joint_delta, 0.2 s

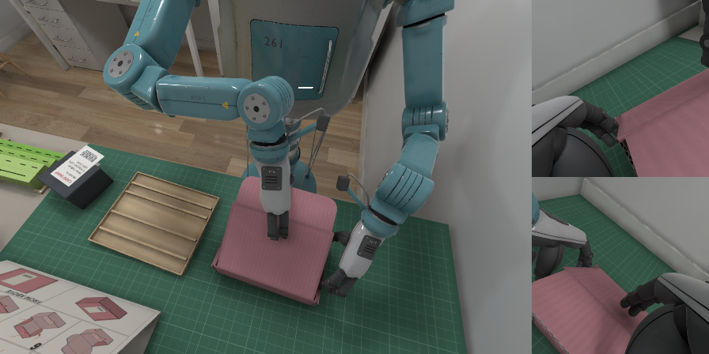R joints 73 12 -73 96 46 -88 78, 478 36 175, -18 17 -97, 98 3 -18, 96, tips 15 -12 123, 21 106 124, 4 106 125. L joints 35 23 -28 93 33 -70 30, 554 151 88, -3 -28 -96, -100 8 1, 82, tips 17 4 124, 21 -93 125, 4 -93 125. Torso joints 378. Base. Camera 688 26 630, -51 -7 -86, -16 99 1

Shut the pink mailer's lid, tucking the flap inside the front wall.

R491503486495467531487500t500500500i500500500m500501500 L484497494491486522499485t498495501i500500501m500499500 B500500500
